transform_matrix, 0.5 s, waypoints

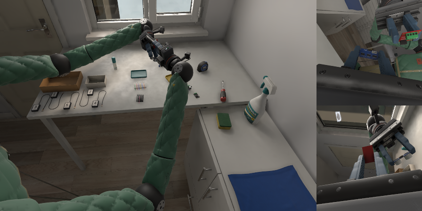R 858 48 339, 28 96 9, 30 1 -95, 24. L 871 77 264, -51 -80 -32, -68 14 72, 44. Camera 310 -466 746, 50 45 -74, 68 -74 1
right matrix: 0.913 0.302 0.275 0.858 -0.290 0.006 0.957 0.048 0.288 -0.953 0.093 0.339; gripper: 0.024
left matrix: 0.527 -0.683 -0.505 0.871 -0.582 0.143 -0.800 0.077 0.619 0.716 -0.323 0.264; gripper: 0.044

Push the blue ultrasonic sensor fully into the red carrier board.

right matrix: 0.863 0.464 0.199 0.853 -0.149 -0.143 0.978 0.067 0.482 -0.874 -0.055 0.354; gripper: 0.000
left matrix: 0.697 -0.500 -0.514 0.848 -0.513 0.153 -0.844 0.117 0.501 0.852 -0.150 0.325; gripper: 0.034
